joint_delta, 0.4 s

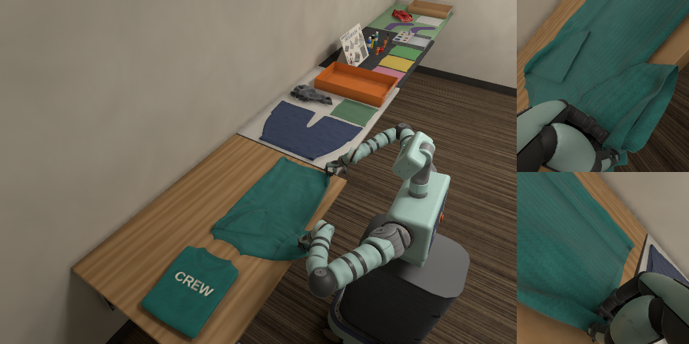R joints 64 79 -69 123 61 -71 94, 501 -259 34, 0 0 -100, 100 1 0, 0, tips 13 36 102, 17 49 105, 4 47 104. L joints 63 88 -70 144 73 -81 105, 373 250 40, -21 0 -98, -98 -1 21, 0, tips 15 -37 103, 18 -49 105, 4 -46 104. Torso joints 191. Base. Camera 75 1070 1302, 41 -60 -68, -83 -56 0

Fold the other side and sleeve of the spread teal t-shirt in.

R513500500491532496484500t501514494i501487495m500496498 L533514518498554492484500t500486494i499514495m500504498 B500500500
